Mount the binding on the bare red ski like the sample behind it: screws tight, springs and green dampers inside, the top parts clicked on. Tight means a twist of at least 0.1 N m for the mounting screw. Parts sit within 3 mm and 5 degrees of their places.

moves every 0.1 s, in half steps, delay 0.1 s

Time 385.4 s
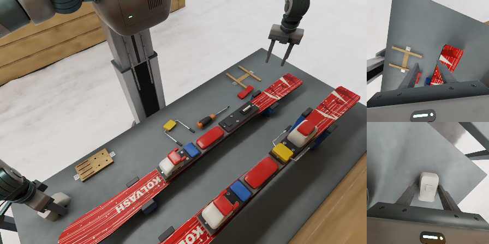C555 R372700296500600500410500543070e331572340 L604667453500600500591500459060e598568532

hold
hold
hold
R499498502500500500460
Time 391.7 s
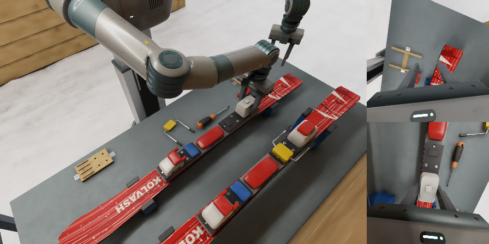C555 R559672388500600500438500578055e484588350 L604668454500600500591500459060e598568532

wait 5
R496500498506502501500
R496504498513502502500
R496508498
R496510500
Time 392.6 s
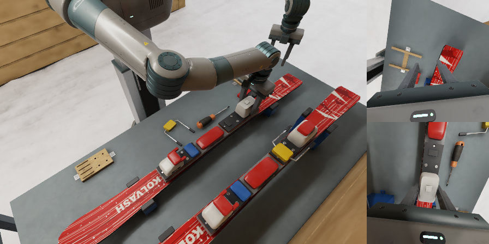C555 R559673387499600504438497579055e483589350 L604668454500600500591500459060e598568532

R497506505
R498502508
R499500511
R497500510
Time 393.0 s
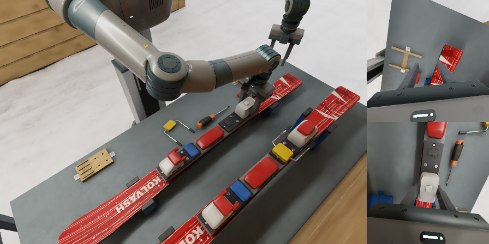C555 R559674388499600505439495579055e483591351 L604668454500600500591500459060e598568532

R498498508498500499500
R497500505496500498500
R496502503495500497500
R497502501495500497500
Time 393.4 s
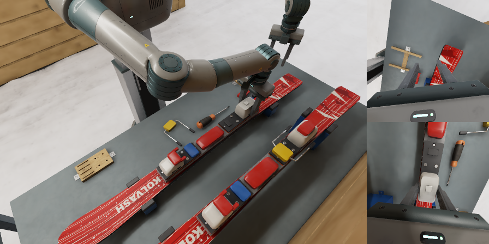C555 R559675388499600503438497579055e484590351 L604668453500600500591500459060e598568532

R496500500495500497500
hold
R497498501
hold
